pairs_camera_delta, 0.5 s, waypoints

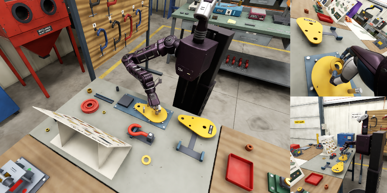R 80 72 938, 21 66 72, 24 68 -69, 27, tips 15 13 91, 13 67 92, 5 38 52, -9 36 47, -18 35 43. Base. Camera 787, 2 -71 -71

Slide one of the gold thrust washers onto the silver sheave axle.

position x=+0 y=+12 z=+13 rotation rx=-0.5 ry=-0.2 rz=+0.6 grip=-15 thumb thumb_x=-2 thumb_y=+5 thumb_z=-1 index index_x=+0 index_y=-8 index_z=-2 middle middle_x=+0 middle_y=+0 middle_z=+1 ring ring_x=+0 ring_y=+0 ring_z=+0 little little_x=+0 little_y=+0 little_z=+0 | base forward=+0 left=+0 turn_left=+0.0
